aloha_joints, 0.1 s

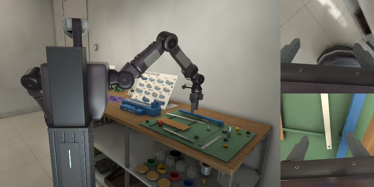R joints -10 136 -55 89 -20 47 46, 270 -685 848, 1 1 -100, 81 -59 0, 77. L joints 23 -5 7 77 -37 -103 32, 554 185 649, 0 0 -100, 0 -100 0, 110. Torso joints 578. Base. Camera -885 -244 1237, 97 -7 -23, -6 -100 2
[0.408, -0.092, 0.122, 1.351, -0.648, -1.792, 0.560, 1.00, -0.174, 2.375, -0.956, 1.545, -0.356, 0.817, 0.810, 0.70, 0.578, 0.000, 0.000, 0.000]

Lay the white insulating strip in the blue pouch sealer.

[0.408, -0.092, 0.121, 1.350, -0.648, -1.791, 0.561, 1.00, -0.182, 2.366, -0.917, 1.574, -0.368, 0.787, 0.835, 0.41, 0.578, 0.000, 0.000, 0.000]
